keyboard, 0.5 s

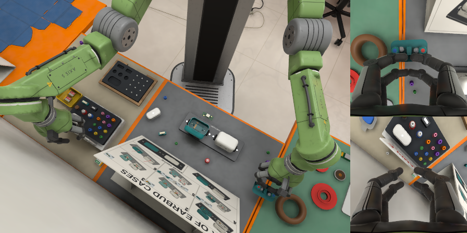R -328 701 204, 3 100 -1, 97 -2 25, 22, tips 18 -19 147, 18 19 147, -18 19 146, -18 -19 147. L 306 789 56, -16 95 -26, -85 0 53, 4, tips 19 10 131, 18 -10 131, -18 -6 130, -18 6 130. Base. Camera 853, 0 94 35, 100 0 0

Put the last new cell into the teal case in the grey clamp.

R> d27 f10 s60 k5 e43 j2 L> x4
